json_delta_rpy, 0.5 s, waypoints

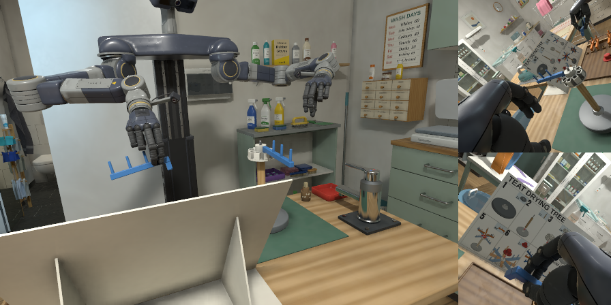R 525 -139 246, 26 4 -96, 97 0 26, 7, tips 15 35 124, 24 56 126, 7 57 125, -10 42 56, -22 42 51. L 444 375 322, 22 -27 -94, -60 72 -35, 40, tips 15 -19 125, 24 -74 125, 6 -74 125, -10 -40 66, -21 -39 59. Base. Camera 1178 -178 402, -92 32 -23, 34 94 -5

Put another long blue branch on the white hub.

{"right": {"position": {"x": -7.1, "y": 111.9, "z": 42.2}, "rotation": {"roll": -0.7, "pitch": 1.4, "yaw": 0.1}, "grip": 0.00, "thumb": {"thumb_x": 2.7, "thumb_y": 19.0, "thumb_z": -7.0}, "index": {"index_x": -2.5, "index_y": -10.5, "index_z": -4.0}, "middle": {"middle_x": -1.1, "middle_y": -9.0, "middle_z": -4.2}, "ring": {"ring_x": -0.1, "ring_y": -0.5, "ring_z": 0.3}, "little": {"little_x": 0.3, "little_y": 0.0, "little_z": 0.0}}, "left": {"position": {"x": 0.2, "y": 0.4, "z": 0.0}, "rotation": {"roll": -0.1, "pitch": 0.0, "yaw": 0.0}, "thumb": {"thumb_x": -0.2, "thumb_y": 0.0, "thumb_z": 0.0}, "index": {"index_x": 0.5, "index_y": -0.2, "index_z": 0.1}, "middle": {"middle_x": -0.8, "middle_y": -0.3, "middle_z": 0.7}, "ring": {"ring_x": 0.0, "ring_y": -0.3, "ring_z": -0.6}, "little": {"little_x": 0.2, "little_y": 0.0, "little_z": 0.0}}, "base": {"forward": 0.1, "left": 0.1, "turn_left": 0.0}}
